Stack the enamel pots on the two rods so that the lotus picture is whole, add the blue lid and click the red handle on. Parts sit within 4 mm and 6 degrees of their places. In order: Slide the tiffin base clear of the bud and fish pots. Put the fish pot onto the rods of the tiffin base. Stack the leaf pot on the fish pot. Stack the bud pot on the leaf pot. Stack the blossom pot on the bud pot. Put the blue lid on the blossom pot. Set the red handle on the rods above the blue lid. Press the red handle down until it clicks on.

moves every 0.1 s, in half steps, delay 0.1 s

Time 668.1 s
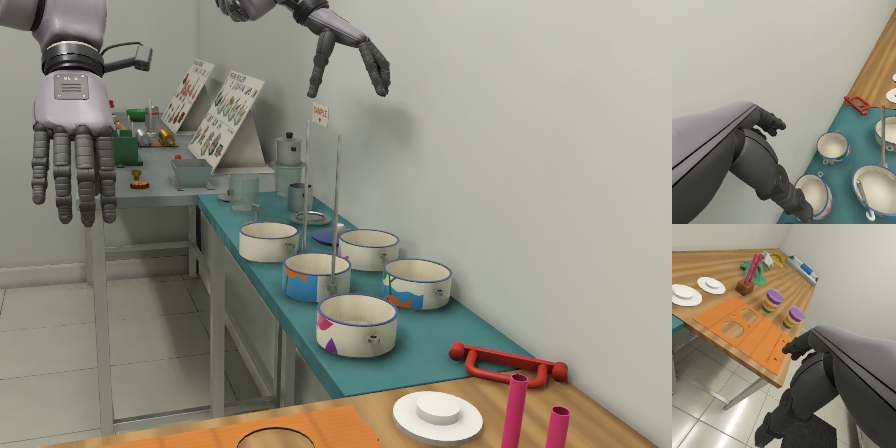C516 R435546430500600500536500407096t515488623i526605624m505606625r484606622l460602603e368468504 L504522535508599487403511521096t515512623i526395624m505394625r484394622l460398603e445480623

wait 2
Rr501490501l500498501
Rr504458494l505476507
Rr505437467l511447495
Rr504448447l512439467
Rr501476456l507460453
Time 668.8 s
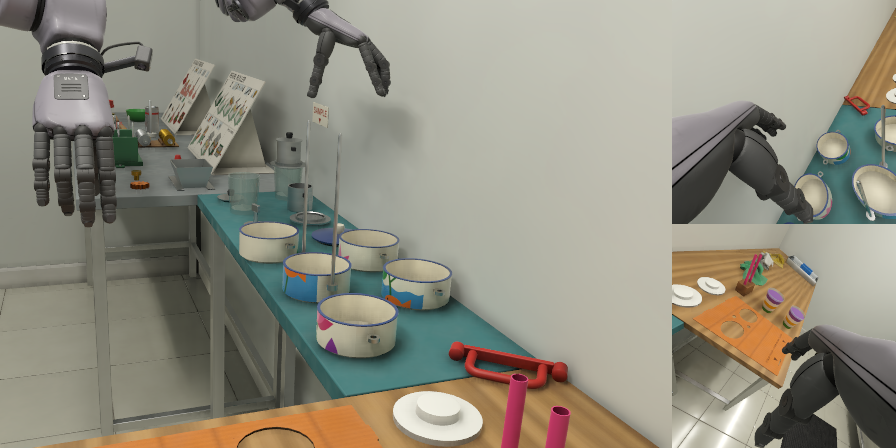C516 R435546430500600500536500407096t515488623i526605624m505606625r488564615l466576610e368468504 L504522535508599487403511521096t515512623i526395624m505394625r484394622l460398603e445480623

Rr500495478l502489465
Rr500499493l499502484
Rr500500495l500501494
Rr500501496
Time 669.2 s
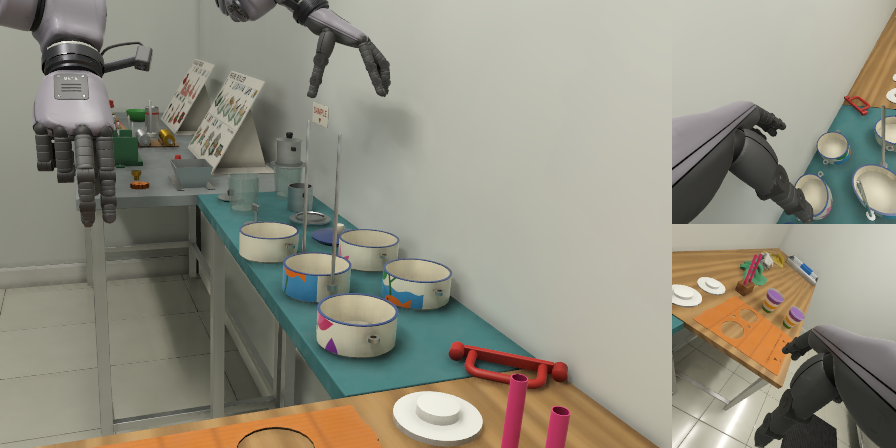C516 R435546430500600500536500407096t515488623i526605624m505606625r489539570l473538563e368468504 L504522535508599487403511521096t515512623i526395624m505394625r484394622l460398603e445480623

Lr501511501l500502501
Rl500500499 Lr504542494l505524507
Lr505563467l511553495
Lr504552447l512561467
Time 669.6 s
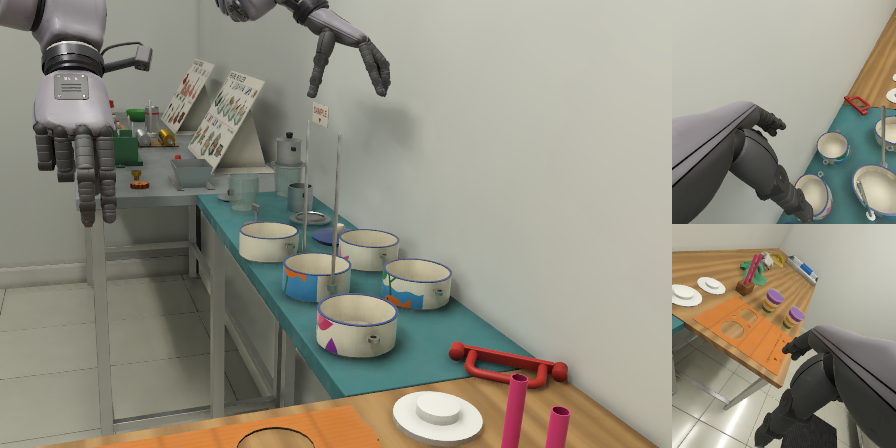C516 R435546430500600500536500407096t515488623i526605624m505606625r489540566l473537560e368468504 L504522535508599487403511521096t515512623i526395624m505394625r485409623l462404606e445480623

Lr501524456l507540453
Lr500504478l502511465
Lr500501493l499498484
Lr500500495l500499494
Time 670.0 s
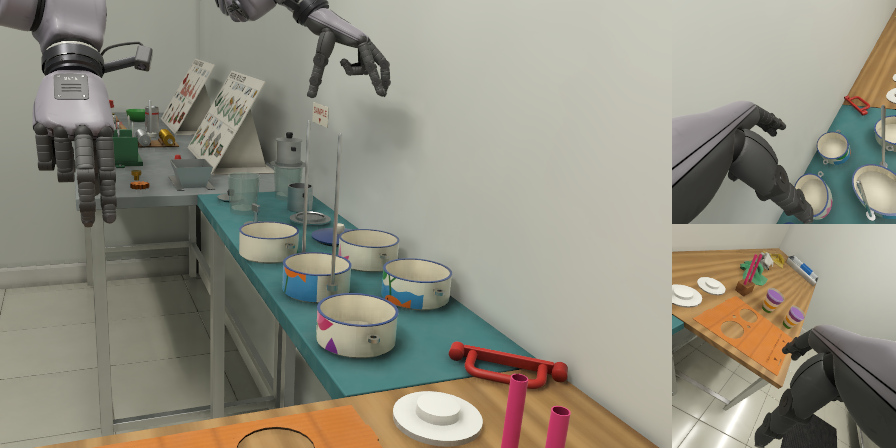C516 R435546430500600500536500407096t515488623i526605624m505606625r489540566l473538560e368468504 L504522535508599487403511521096t515512623i526395624m505394625r489460571l473463564e445480623

R498500499
R492500493497504498500 Lr500499498
R485502482492510493500 Ll500500499
R475502471486516489500
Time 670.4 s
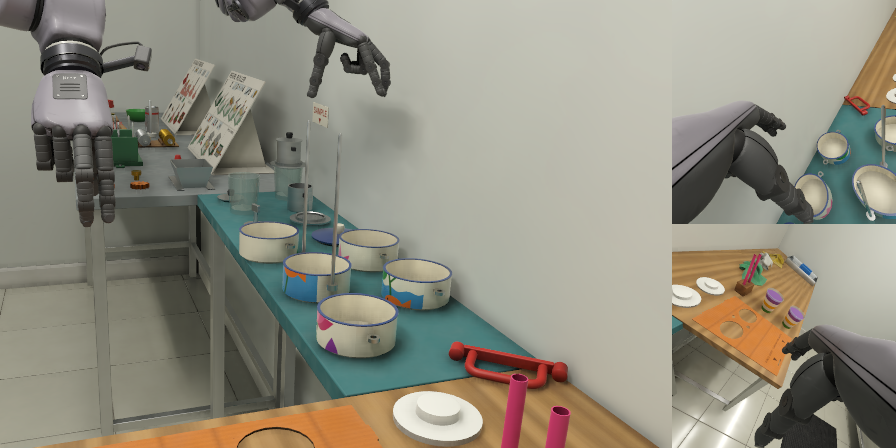C516 R434546429501600499535499406096t515488623i526605624m505606625r489540566l473538560e367469504 L504522535508599487403511521096t515512623i526395624m505394625r489460566l473463560e445480623

R464496460479520485500
R454490452473522479500
R445480444466524475500
R437470441459522471500
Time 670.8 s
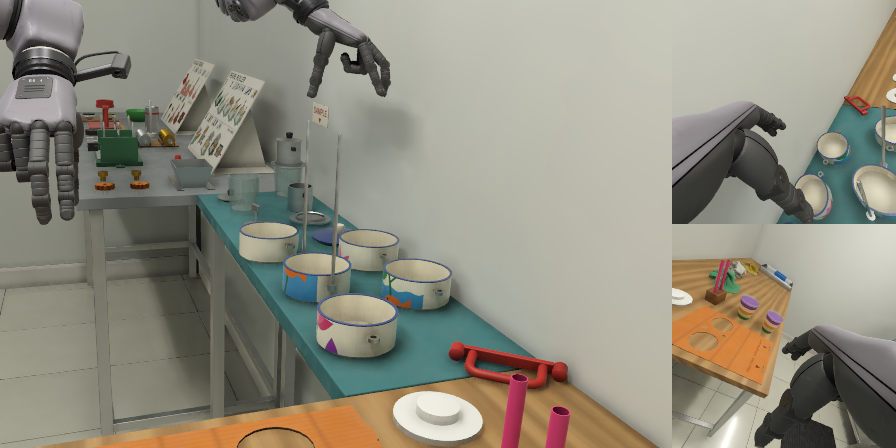C516 R428545421511598484521482404096t515488623i526605624m505606625r489540566l473538560e362473507 L504522535508599487403511521096t515512623i526395624m505394625r489460566l473462560e445480623

R435458449456516464500
R433446460454508461500
R435432475452498460500
R449416495450482463500
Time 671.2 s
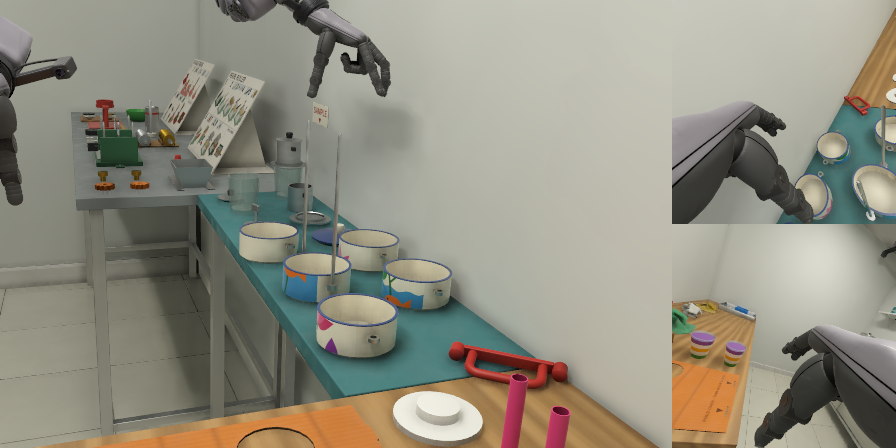C516 R415535408531583453501451413096t515488623i526605624m505606625r489540566l473538560e352481514 L504522535508599487403511521096t515512623i526395624m505394625r489460566l473462560e445480623

R465404519450464467500e442528547
R479406546455448478500e444524546
R489424573468438488500
R487446595480434498500
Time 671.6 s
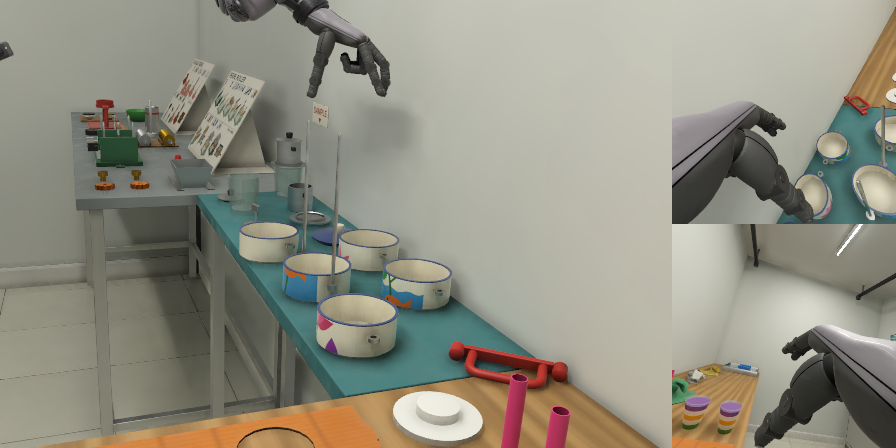C516 R408514413564552443507422438096t515488623i526605624m505606625r489540566l473538560e337487526 L505521535508599487403511521096t515512623i526395624m505394625r489460566l473462560e445480623

R483474606492434509500
R475498611505438519500
R465514609514444527500
R453524605523452532500
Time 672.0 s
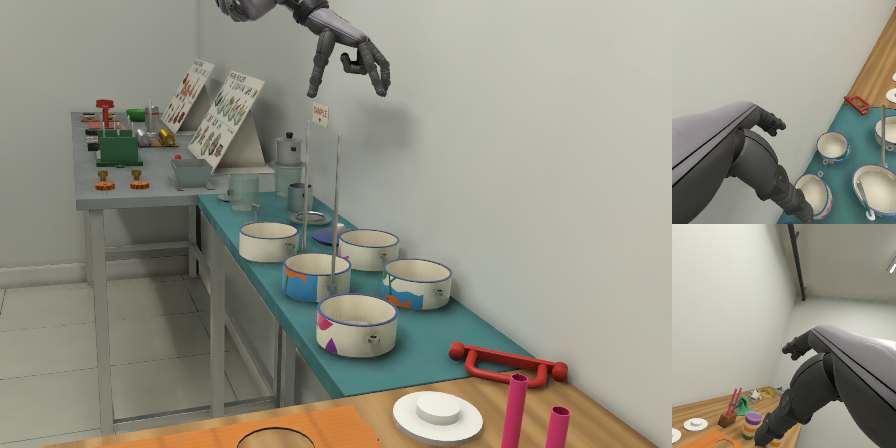C516 R405509434579554471535421450096t515488623i526605624m505606625r489540566l473538560e328489533 L504522535508599487403511521096t515512623i526395624m505394625r489460566l473462560e445480623

R447528589525462536500
R445526577525472536500
R446524563523480535500
R450520552519486530500
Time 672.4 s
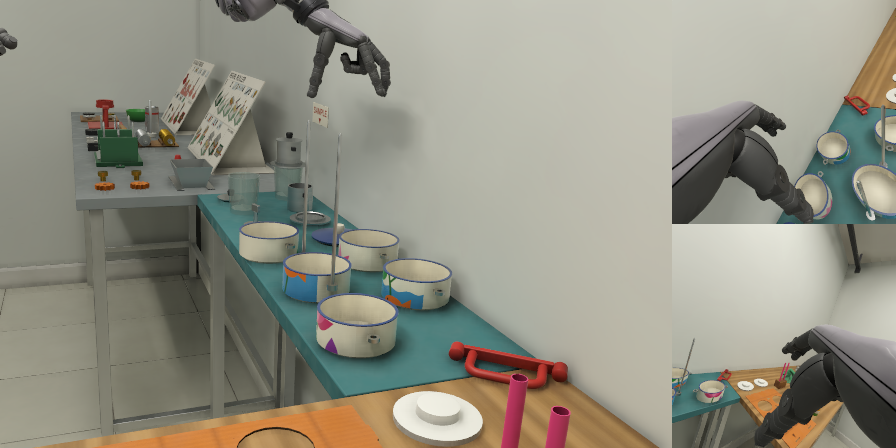C516 R393516455566575503567443452096t515488623i526605624m505606625r489540566l473538560e319490539 L504522535508599487403511521096t515512623i526395624m505394625r489460566l473462560e445480623

R461514535514492523500
R475508522510496515500
R488502509505498508500
R496502502
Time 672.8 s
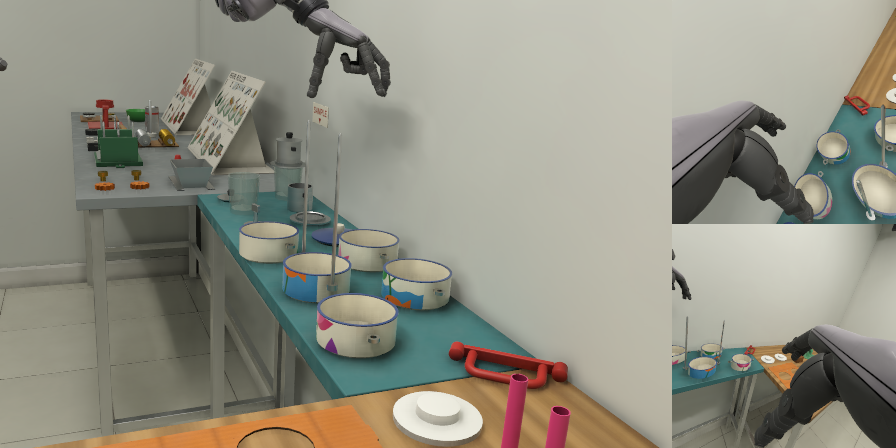C516 R384519464551585516579462452096t515488623i526605624m505606625r489540566l473538560e314489543 L504522535508599487403511521096t515512623i526395624m505394625r489460566l473462560e445480623

hold
hold
hold
B500499502
B501497506
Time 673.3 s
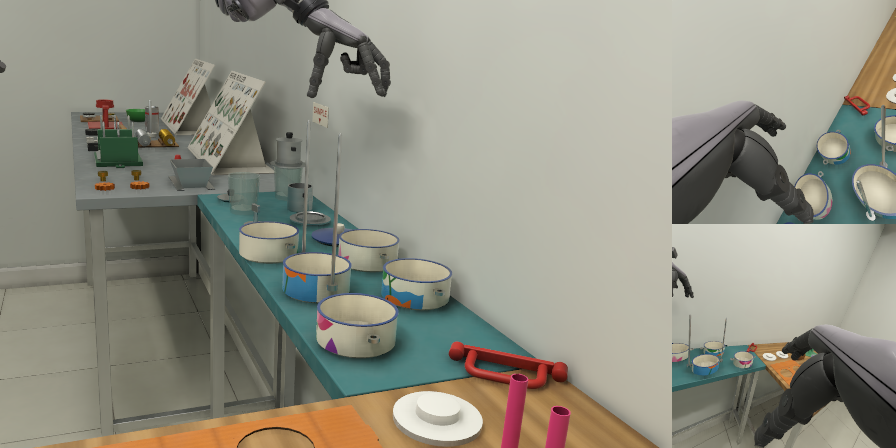C516 R384519464550585516579462452096t515488623i526605624m505606625r489540566l473538560e314489543 L504522535508599487403511521096t515512623i526395624m505394625r489460566l473462560e445480623

B502495512
B503492520
B504489527
B505486534
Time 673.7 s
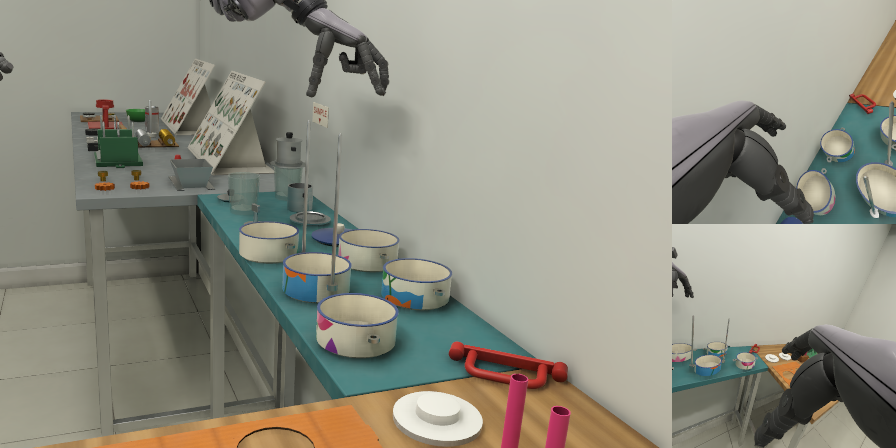C516 R387519463549585519582462456096t515488623i526605624m505606625r489540566l473538560e313489537 L504522540509599488402511515096t515512623i526395624m505394625r489460566l473462560e440480624

B506483540
B506481546
B507479552
B509477556
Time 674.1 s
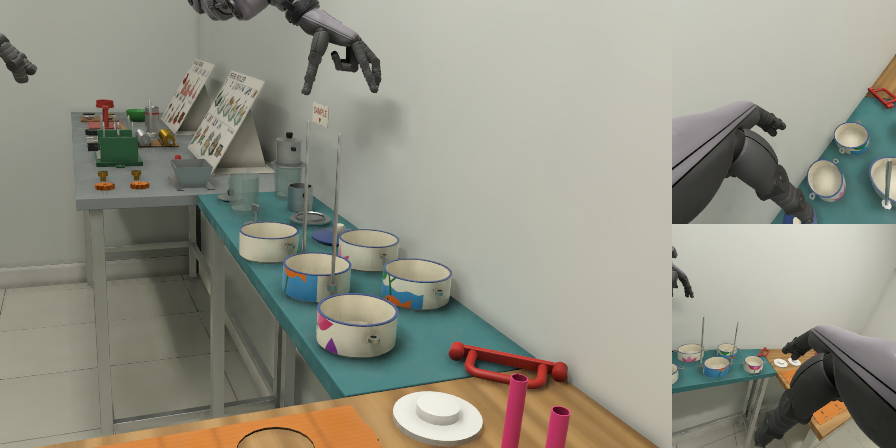C516 R394519460547585525586462466096t515488623i526605624m505606625r489540566l473538560e313489527 L501522550510599488401511504096t515512623i526395624m505394625r489460566l473462560e430480626

B510475562
B510473566
B511471572
B512469576
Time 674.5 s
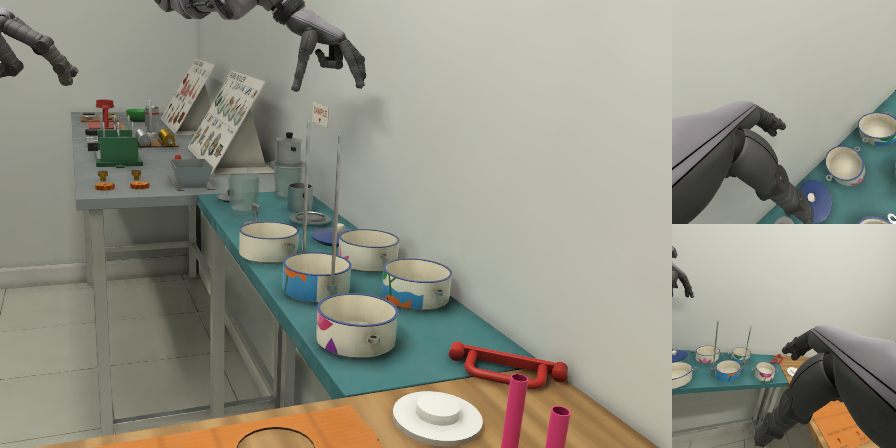C516 R407519458541585533591462483096t515488623i526605624m505606625r489540566l473538560e314489509 L495521566512599491402511485096t515512623i526395624m505394625r489460566l473462560e412480628

B513468579
B513467581
B513467582
B514466583
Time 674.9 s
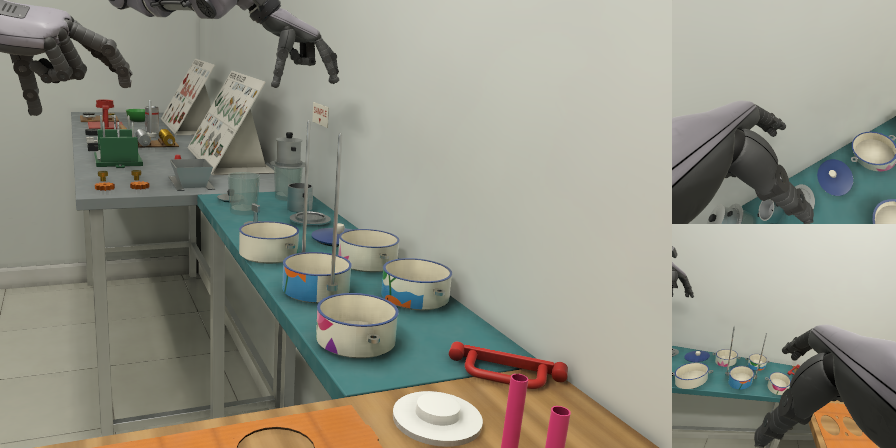C516 R423519458532585542593462505096t515488623i526605624m505606625r489540566l473538560e321489486 L483521584514599494408510462096t515512623i526395624m505394625r489460566l473462560e388480625

B514466584
B514466585
B514465586
B514465585
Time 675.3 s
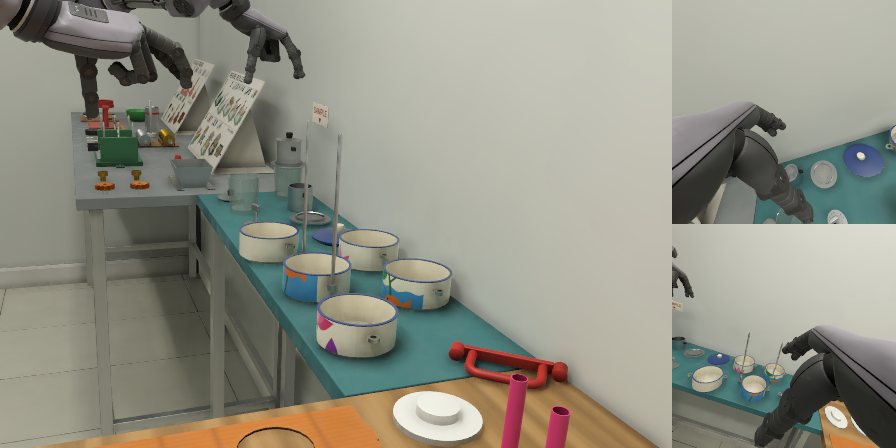C516 R440519462521585549588462528096t515488623i526605624m505606625r489540566l473538560e333489464 L466521600515599497420510440096t515512623i526395624m505394625r489460566l473462560e364480615

B513466583
B513467583
B513467581
B512469576
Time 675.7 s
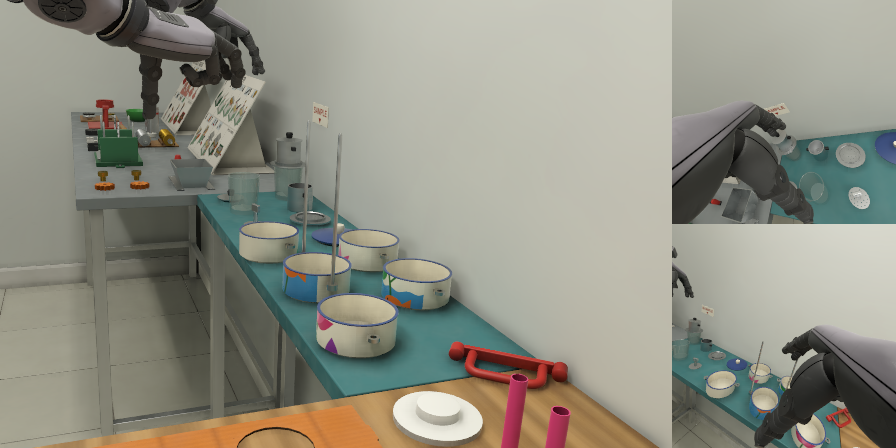C516 R455519471508585552579462549096t515488623i526605624m505606625r489540566l473538560e351489446 L446522610515599501438510423096t515512623i526395624m505394625r489460566l473462560e343480600

B512470573
B511472570
B510474564
B509475561
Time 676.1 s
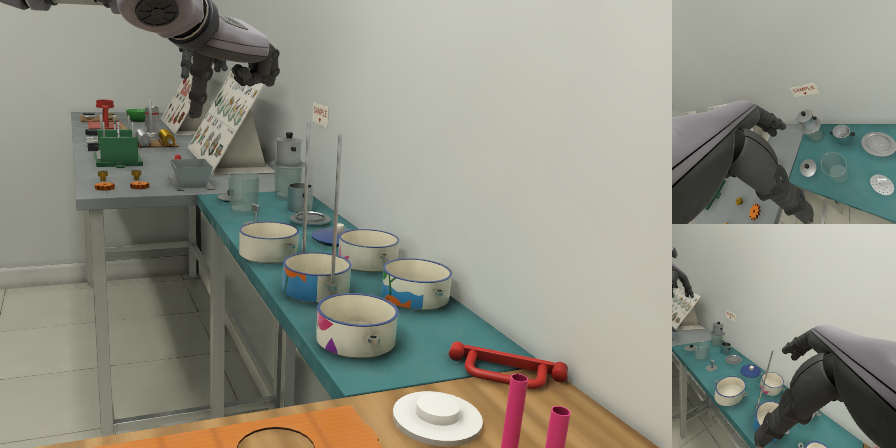C516 R466519480497585553566462565096t515488623i526605624m505606625r489540566l473538560e370489434 L427521615515599504456511411096t515512623i526395624m505394625r489460566l473462560e329480582

B508477555
B508480549
B507483544
B505485538
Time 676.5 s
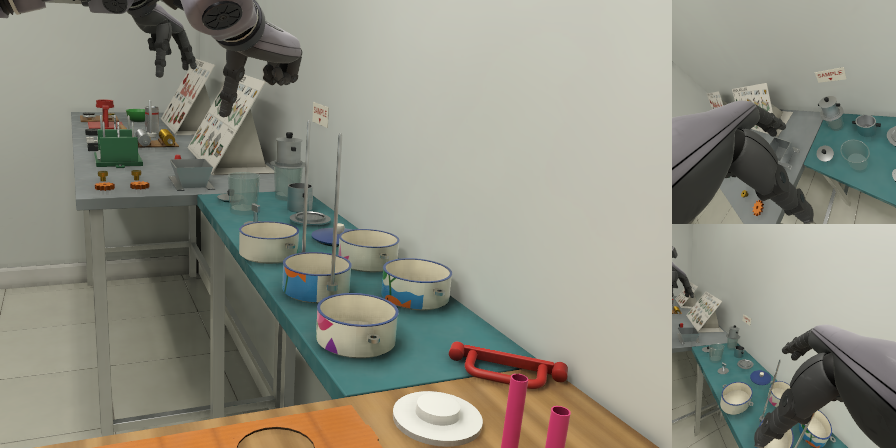C516 R473519490487585551554462575096t515488623i526605624m505606625r489540566l473538560e389489427 L411522616514599507472511405096t515512623i526395624m505394625r489460566l473462560e319480564

B504487531
B503490524
B503493517
B502495511
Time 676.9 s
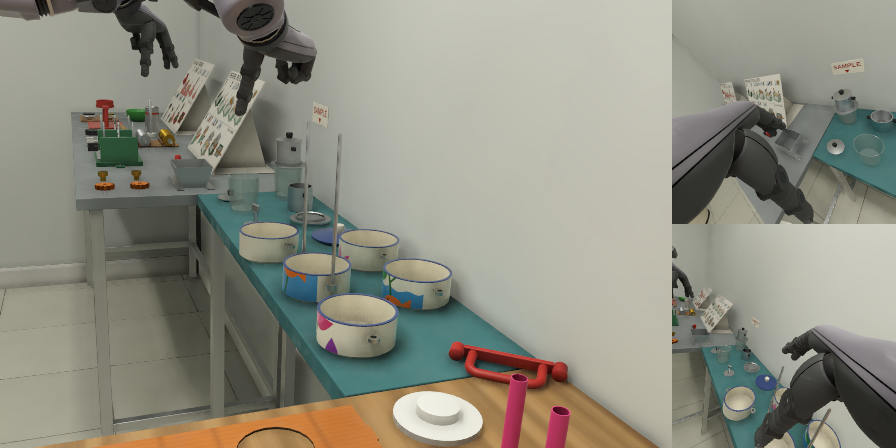C516 R475519494484585550549462579096t515488623i526605624m505606625r489540566l473538560e395489426 L405522616513599508479511403096t515512623i526395624m505394625r489460566l473462560e317480558

hold
hold
hold
hold
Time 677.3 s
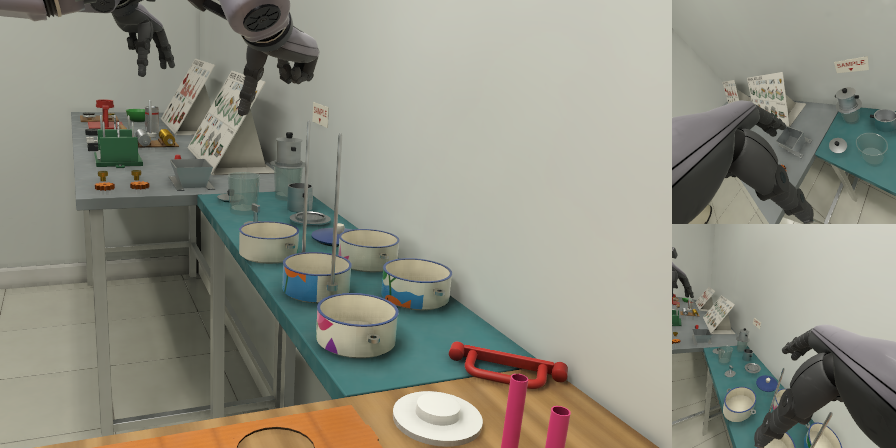C516 R475519495483585550548462579096t515488623i526605624m505606625r489540566l473538560e397489425 L404522616513599508480511403096t515512623i526395624m505394625r489460566l473462560e316480556

L501500498
Rt500503501i500497501m500496500 L505500496501506498500t500497501i500503501m500504500
Rt500507501i499493501m500493500 L509500489499512497500t500493501i499507501m500507500
Rt500510501i499490501m500490500 L516498481499520495500t500490501i499510501m500510500
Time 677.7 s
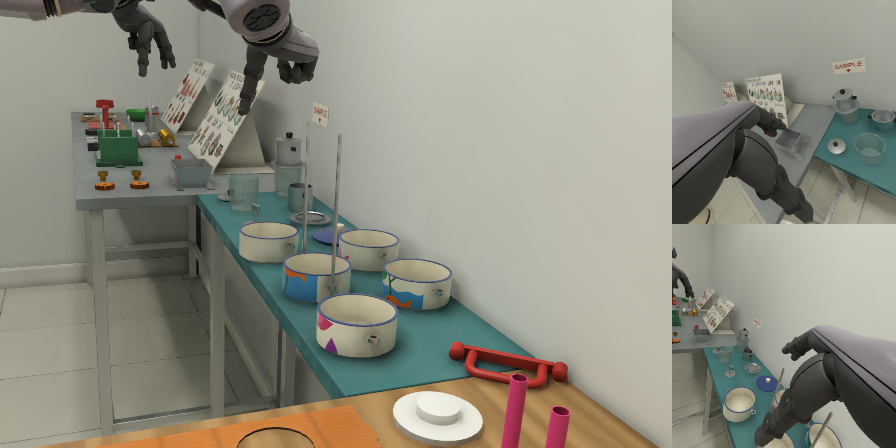C516 R475519495483585550548462579096t515491624i526602625m505603625r489540566l473538560e397489425 L405522614514599508476511404096t515509624i526398625m505397625r489460566l473462560e316480555

Rt500511501i499490500m500489500 L523498474498528492500t500489501i499510500m500511500
Rt500511500i499490500m500489500 L527498470496534491500t500489500i499510500m500511500
Rt500511500i499490500m500489500 L528498468496536491500t500489500i499510500m500511500
Rt500511500i499489500m500489500 L531498467496538491500t500489500i499511500m500511500
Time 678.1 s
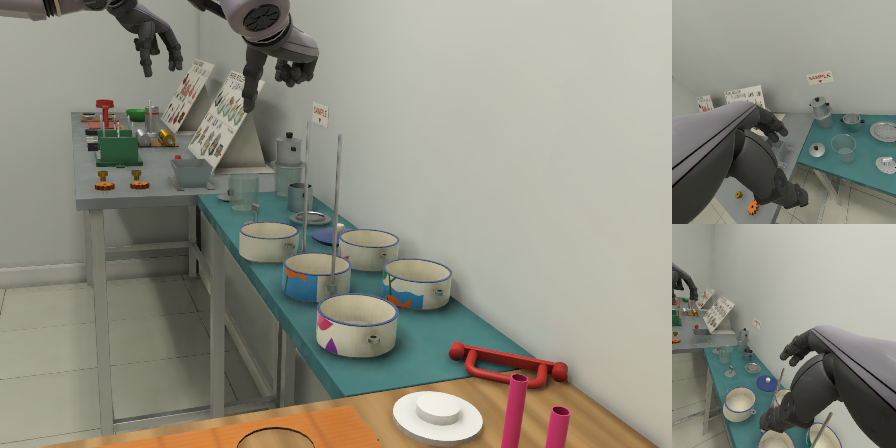C516 R475519495483585550548462579073t515503625i524590626m505591625r489540566l473538560e397489425 L410521609520598503458511410073t515497625i524410626m505409625r489460566l473462560e314479555

Rt500511500i499490500m500489500 L531498467497536489500t500489500i499510500m500511500
Rt500511500i499490500m500489500 L530498469497536489500t500489500i499510500m500511500
Rt500510500i499489500m500489500 L529500466496538491500t500490500i499510500m500511500
Rt500509500i499489500m500489500 L529498466496538491500t500491500i499511500m500511500
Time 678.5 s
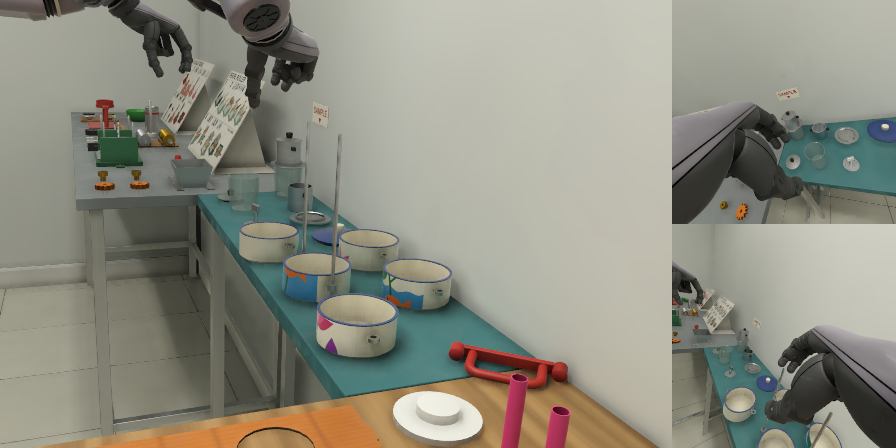C516 R475519495483585550548462579046t515516625i523577626m505577625r489540566l473538560e397489425 L416521602527596495436513424046t515484625i523423626m505423625r489460566l473462560e312477555

Rt500509500i499494500m500495500 L531498467495536490500t500491500i499506500m500505500
Rt500503500i500495500m500495500 L530498469495536490500t500497500i499505500m500505500
Rt500504500 L530498469497536489500t500496500
Rt500503499i500496499m500497499 L530498469497536489500t500497499i500504499m500503499
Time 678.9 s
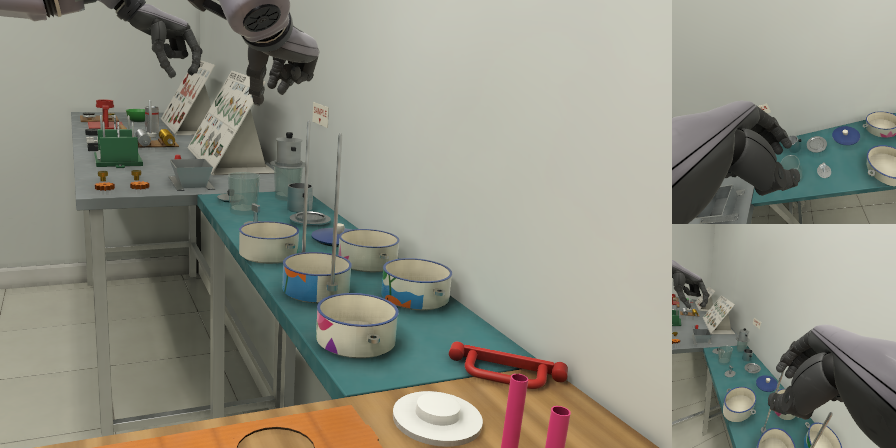C516 R475519495483585550548462579029t515524625i522568626m505569625r489540566l473538560e397489425 L423521594530594484419517444029t515476625i522431626m505432625r489460566l473462560e312477559

Rt501511497i499494498m500494498r500500498l500500498 L533500468496538491500t501489497i499507498m500506498r500500498l500500498
Rt500501500i500499500m500499500r500501500l500499500 L533498468496538491500t500499500i500501500m500501500r500500499l500501500
Ri500502501m500501501r500500501l500500501 L531498467496536491500i500498501m500499501r500500501l500500501
Rr500500501l500500501 L530500469496536491500r500500501l500500501
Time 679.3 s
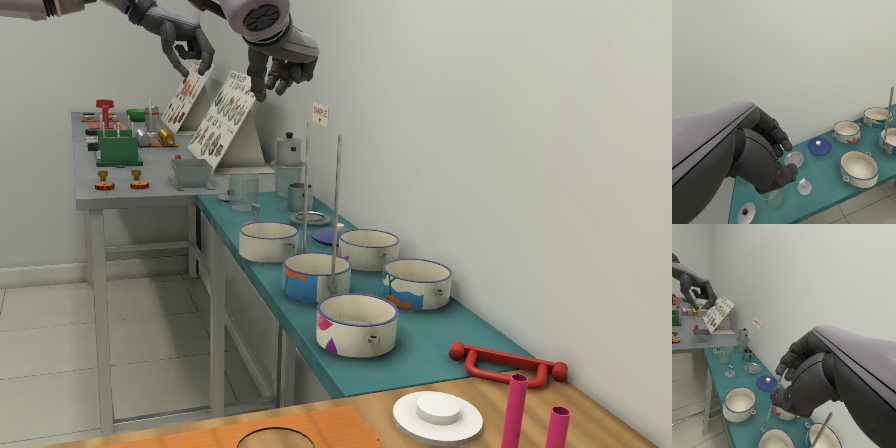C516 R475519495483585550548462579020t516530623i522564625m505565625r489540565l473537559e397489425 L430520587532591474408523467020t516470623i522436625m505435625r489460565l473463559e315477564

L532498470496538491500
L533498468496538491500
L531500467496536491500
L532500466496538491500
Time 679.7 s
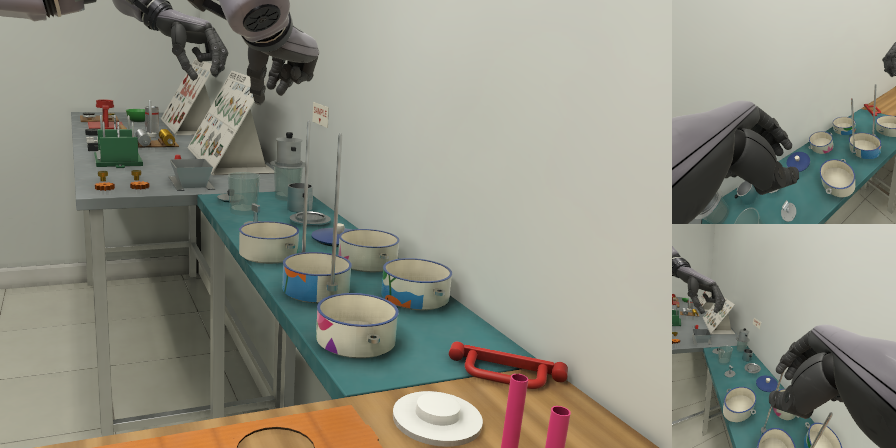C516 R475519495483585550548462579025t515527625i522567626m505567625r489540566l473537560e397489425 L437520580530589464405529492025t515473625i522433626m505434625r489460566l473463560e322479569

L533498468496538491500
L532498470495536492500
L528500473497532493500
L522500478499524495500
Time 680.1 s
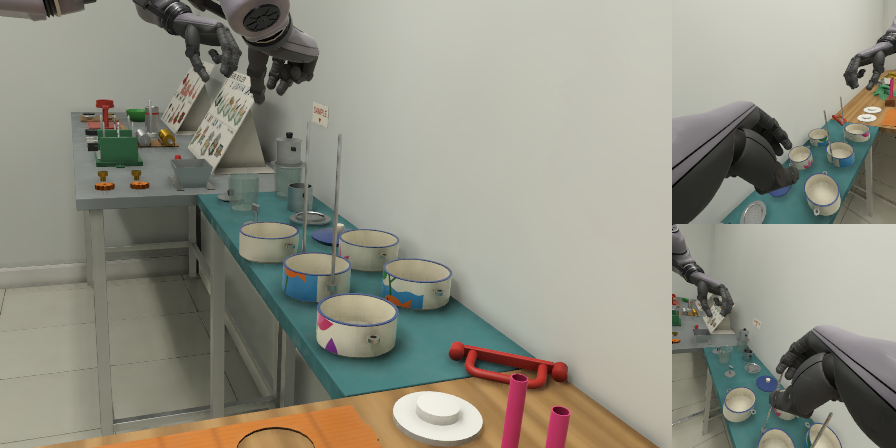C516 R475519495483585550548462579025t515527625i522567626m505567625r489540566l473537560e397489425 L443520573524586455408535517025t515473625i522433626m505433625r489460566l473463560e333482572

L515498486498516496500
hold
L500500500500502500500
hold
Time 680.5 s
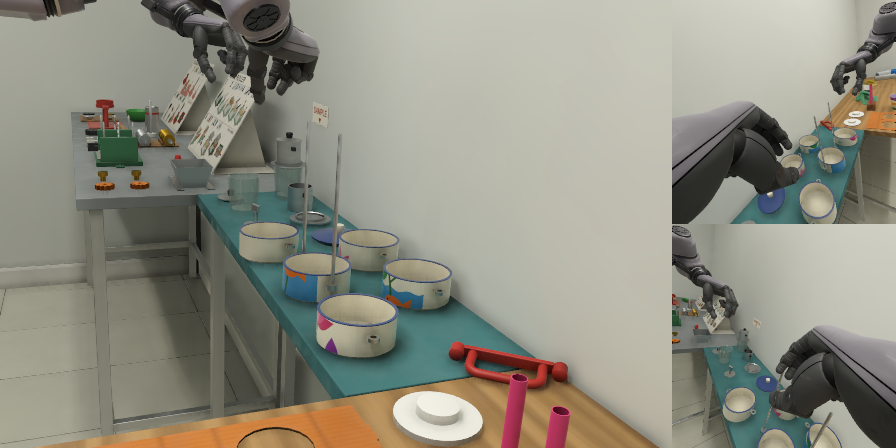C516 R475519495483585550548462579025t515527625i522567626m505567625r489540566l473537560e397489425 L446519570522585452411538525025t515473625i522433626m505433625r489460566l473463560e340483572

L500500500
hold
R500498500
Re501506498 Le498506503
Re501512498 Le497510505
Re502518497 Le496514507
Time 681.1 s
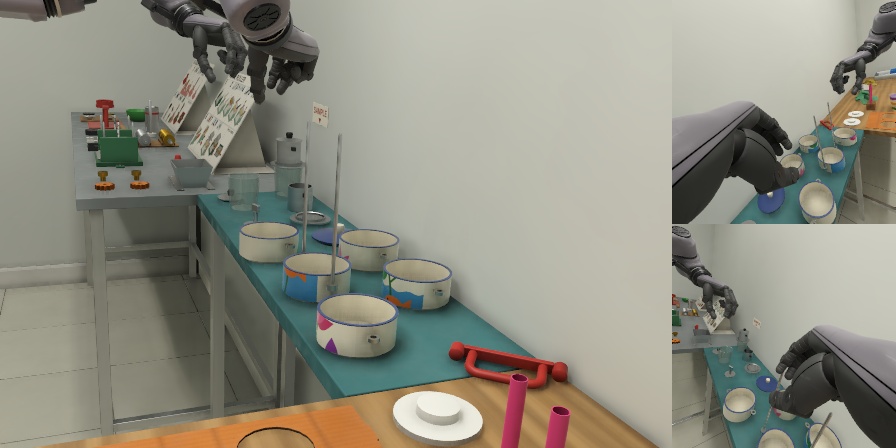C516 R475519495483585550548462579025t515527625i522567626m505567625r489540566l473537560e397490425 L446519570522585452411537525025t515473625i522433626m505433625r489460566l473463560e340484572

Re502520497 L500498500e495516509
Re502526497 Le494520510
Re504530498 Le495524513
R500498500e505532496 Le493526515
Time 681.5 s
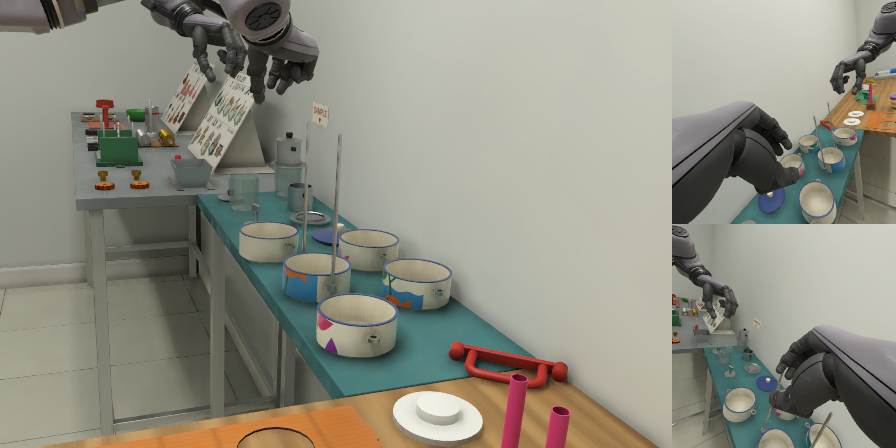C516 R475519495483585550548462579025t515527625i522567626m505567625r489540566l473537560e398494425 L446519570522585452411537525025t515473625i522433626m505433625r489460566l473463560e339487573

Re507534497 Le495528516
Re508538495 L500498500e494530517
Re509542496 Le495532520
Re512542496 Le497532521
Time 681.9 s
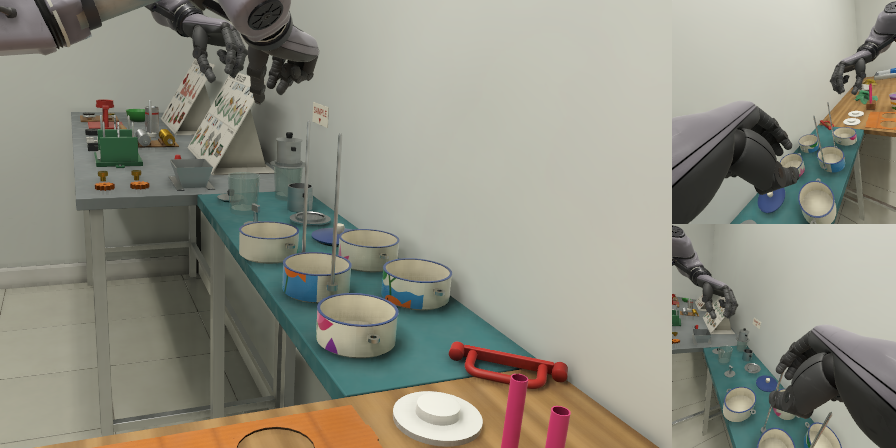C516 R475519495483585550548462579025t515527625i522567626m505567625r489540566l473537560e399501424 L446519570522585452411537525025t515473625i522433626m505433625r489460566l473463560e338493576

Re512540496 Le497530521
Re514538497 Le497528521
Re514538497 Le498528522
Re515540498 Le498528522
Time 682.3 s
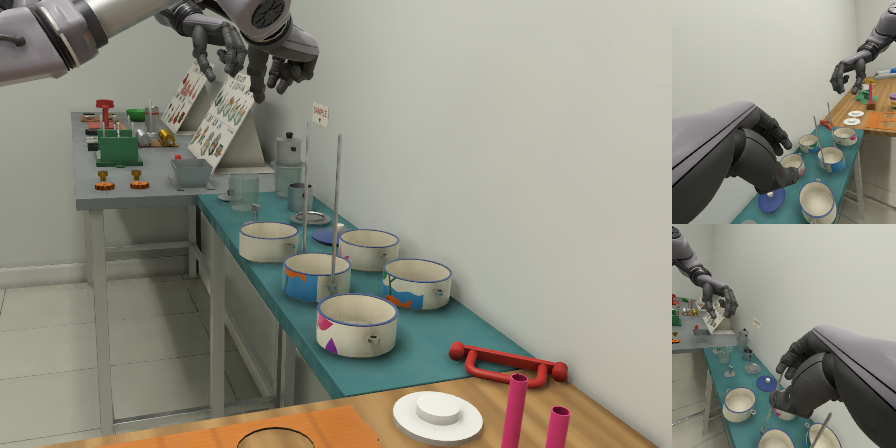C516 R475519495483585550548462579025t515527625i522567626m505567625r489540566l473537560e401510423 L446519570522585452411537525025t515473625i522433626m505433625r489460566l473463560e337500581

Re516540496 Le500528523
Re518540497 Le499526525
Re518540497 Le501526526
Re521540496 Le501526526
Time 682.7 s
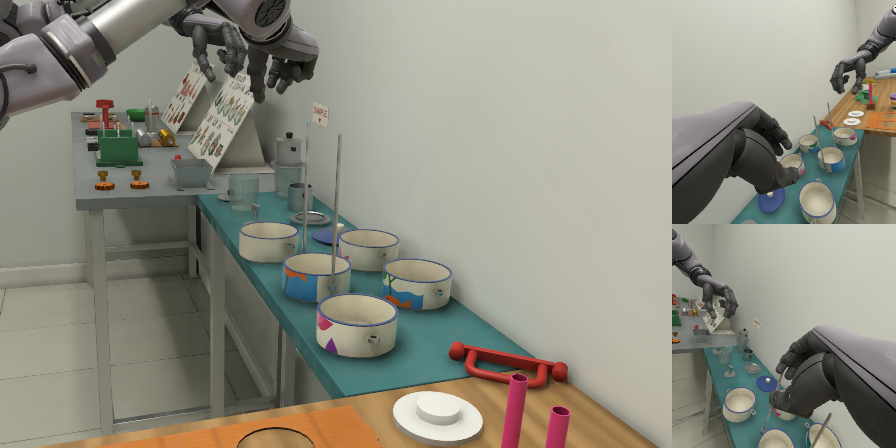C516 R475519495483585550548462579025t515527625i522567626m505567625r489540566l473537560e404519423 L446519570522585452411537525025t515473625i522433626m505433625r489460566l473463560e337506586

Re523540497 Le501524526
Re523536497 L501500498e502522524
R500502500e518528497 L500502500e502518520
Re514522499 Le501512517
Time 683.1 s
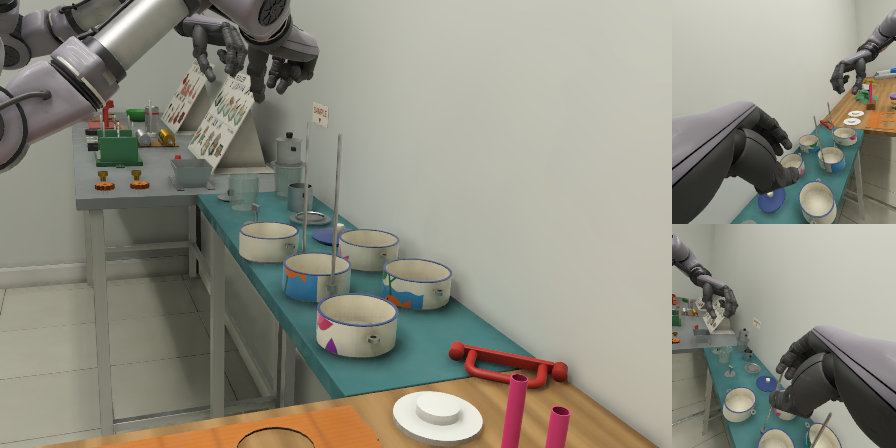C516 R475519495483585550548462579025t515527625i522567626m505567625r489540566l473537560e409527422 L446519570522585452411537525025t515473625i522433626m505433625r489460566l473463560e337511592

Re513518498 Le501510514
hold
Re507510500 Le500506507
R500502500 L500502500
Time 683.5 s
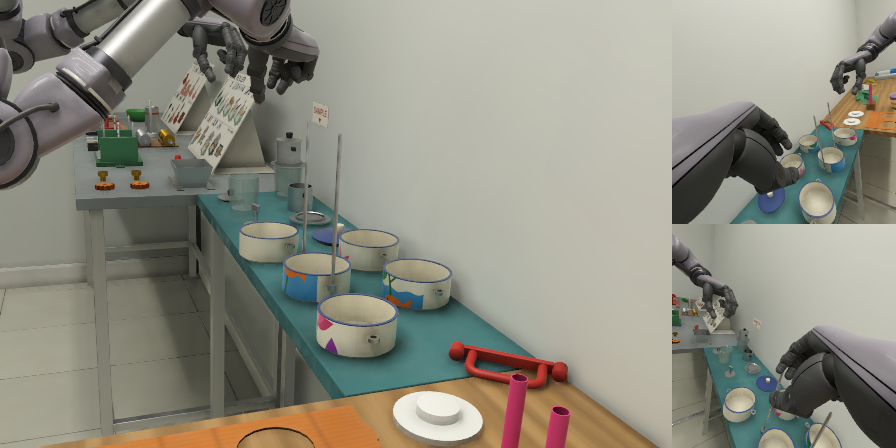C516 R475519495483585550548462579025t515527625i522567626m505567625r489540566l473537560e411531422 L446519570522585452411537525025t515473625i522433626m505433625r489460566l473463560e337513595

hold
hold
hold
R507512492500502500500
R517526482500504500500
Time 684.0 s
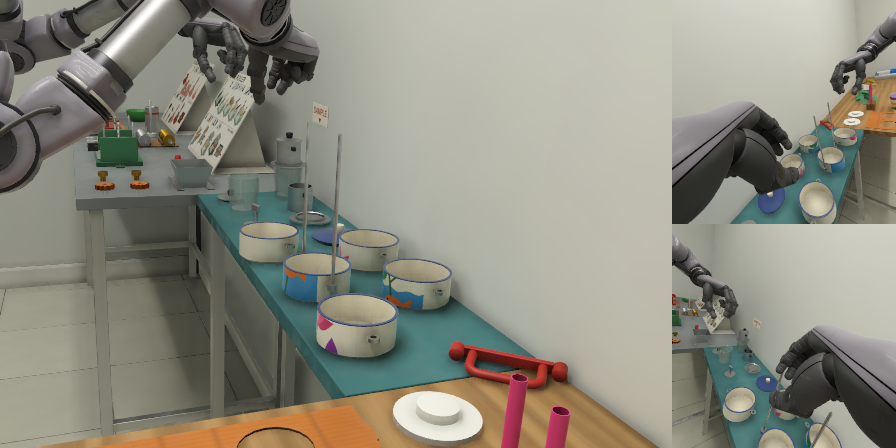C516 R475519495483585550548462579025t515527625i522567626m505567625r489540566l473537560e412532422 L446519570522585452411537525025t515473625i522433626m505433625r489460566l473463560e337514595

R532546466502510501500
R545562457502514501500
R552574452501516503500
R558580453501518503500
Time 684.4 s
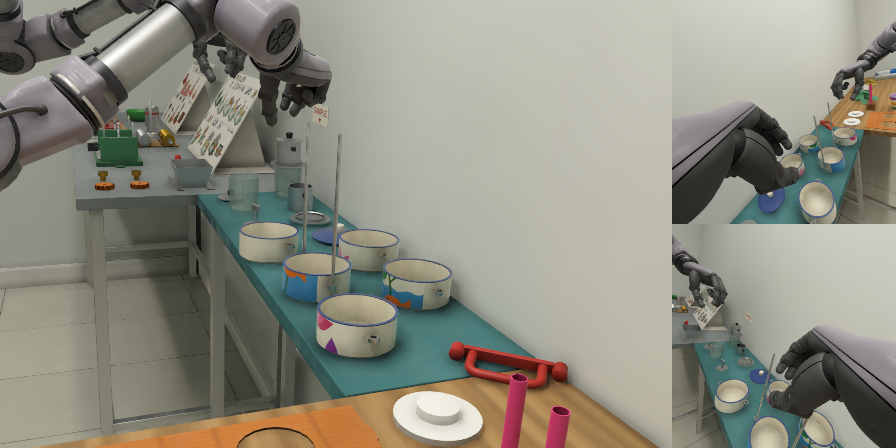C516 R482528489486584552553462576025t515527625i522567626m505567625r489540566l473537560e411529411 L446519570522585452411537525025t515473625i522433626m505433625r489460566l473463560e337514595

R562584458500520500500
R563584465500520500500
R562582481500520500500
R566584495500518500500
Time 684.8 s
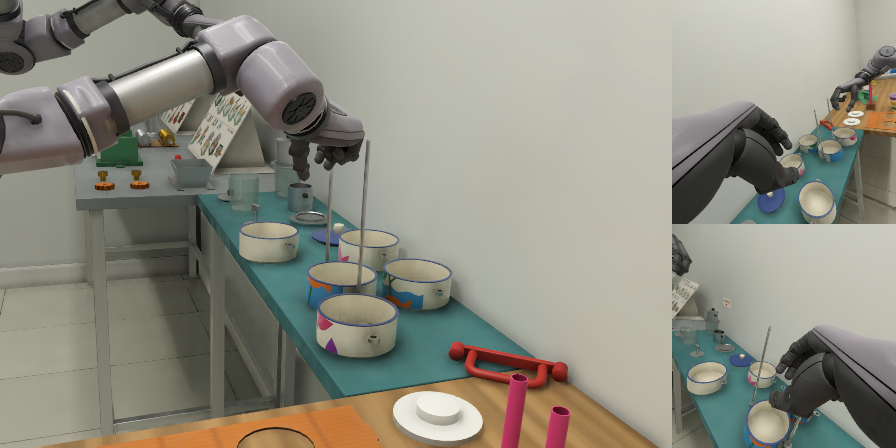C516 R495545480492584554563463568025t515527625i522567626m505567625r489540566l473537560e412527405 L446519570522585452411537525025t515473625i522433626m505433625r489460566l473463560e337514595

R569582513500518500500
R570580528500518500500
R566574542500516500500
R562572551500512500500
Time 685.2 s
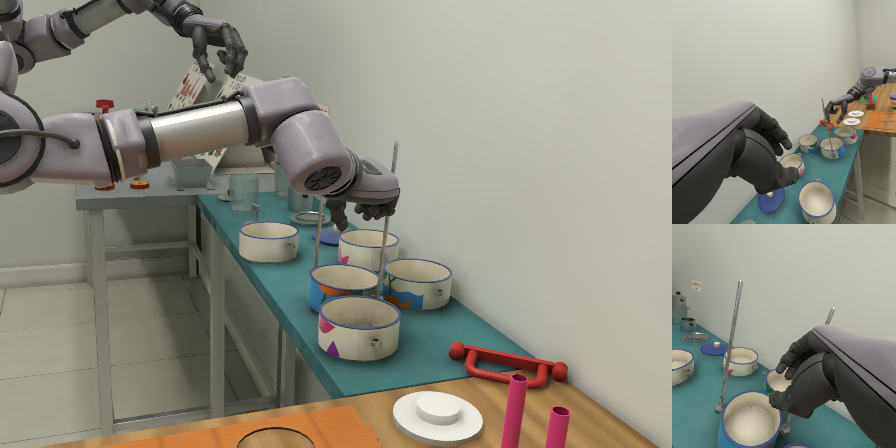C516 R510563482498583555572463559025t515527625i522567626m505567625r489540566l473537560e417530418 L446519570522585452411537525025t515473625i522433626m505433625r489460566l473463560e337514595

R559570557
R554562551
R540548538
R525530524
